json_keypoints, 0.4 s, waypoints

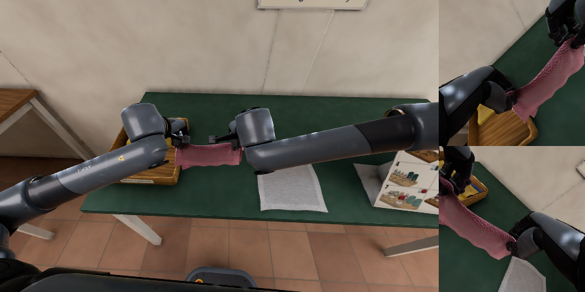R 499 -21 185, 1 0 -100, 99 12 1, 3, tips 19 43 121, 25 62 125, 6 62 125, -13 55 121. L 492 159 186, 1 0 -100, -100 10 -1, 0, tips 18 -44 121, 25 -61 125, 6 -59 124, -13 -54 121. Base. Head 4 50. Camera 127 5 629, 64 5 -77, 7 -100 0
{"right": {"points": [497.8, -20.3, 305.2, 488.2, -22.0, 185.1, 510.8, -19.2, 185.4], "thumb": [18.7, 42.9, 120.9], "index": [24.9, 62.4, 124.7], "middle": [5.6, 61.8, 125.0], "ring": [-13.3, 55.1, 121.0]}, "left": {"points": [491.2, 158.9, 305.7, 482.0, 160.2, 185.7, 501.9, 158.3, 185.8], "thumb": [17.8, -43.6, 120.6], "index": [24.8, -61.0, 124.9], "middle": [5.6, -59.3, 123.8], "ring": [-13.2, -54.4, 120.7]}, "base": [0.0, 0.0, 0.000], "head": [0.071, 0.873]}

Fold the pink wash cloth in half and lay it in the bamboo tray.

{"right": {"points": [498.9, 37.1, 312.5, 490.6, 35.6, 192.4, 510.4, 38.3, 192.7], "thumb": [21.4, 66.8, 108.8], "index": [22.9, 42.4, 116.7], "middle": [5.6, 50.2, 120.1], "ring": [-13.4, 55.0, 121.0]}, "left": {"points": [493.0, 217.0, 312.3, 482.9, 217.8, 192.4, 502.8, 216.2, 192.3], "thumb": [21.1, -66.1, 109.3], "index": [22.8, -41.6, 117.5], "middle": [5.6, -51.6, 120.6], "ring": [-13.3, -54.4, 120.8]}, "head": [0.073, 0.873]}
